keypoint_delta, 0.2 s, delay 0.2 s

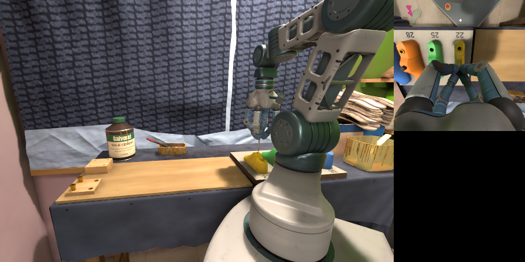R 226 173 622, 0 100 0, -81 0 58, 7, tips 0 -14 156, 14 0 157, 0 12 157, -12 0 157. Base. Camera 324, 0 25 97, 100 -1 0

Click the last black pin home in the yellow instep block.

R502504502489500502501500494t500518490i469502478m500469478r531502479 B500500500
